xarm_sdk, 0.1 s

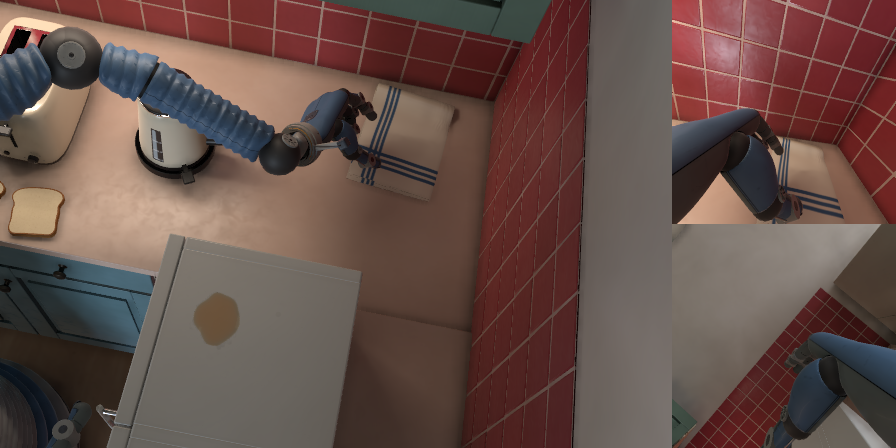R 654 -69 1369, 54 84 -4, 83 -53 16, 154, tips 26 -17 196, 37 167 199, 7 168 200, -22 168 194. L 917 765 956, 68 18 -71, 22 -97 -3, 63, tips 27 -14 198, 27 -136 200, 11 -70 120, -18 -65 107. Camera 856 -199 2471, 1 44 -90, 98 17 10
right.set_servo_cartesian([653.7, -69.2, 1369.0, 105.9, -80.7, 131.3])
right.set_gripper_position(850)
right.move_thumb(26.3, -17.3, 196.4)
right.move_index(37.1, 167.0, 198.5)
right.move_middle(7.0, 167.8, 199.6)
right.move_ring(-22.1, 168.4, 193.7)
left.set_servo_cartesian([917.1, 764.8, 956.4, -177.8, -44.5, 11.4])
left.set_gripper_position(348)
left.move_thumb(26.6, -14.3, 198.0)
left.move_index(26.7, -135.7, 200.1)
left.move_middle(10.6, -70.3, 119.6)
left.move_ring(-18.4, -64.7, 106.8)

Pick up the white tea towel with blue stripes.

right.set_servo_cartesian([653.5, -69.0, 1369.1, 104.8, -80.6, 132.6])
left.set_servo_cartesian([953.7, 784.6, 920.8, -179.3, -46.0, 14.5])
left.move_thumb(26.7, -13.9, 198.0)
left.move_index(26.6, -135.1, 200.1)
left.move_middle(10.6, -70.7, 119.6)
left.move_ring(-18.1, -64.6, 106.6)
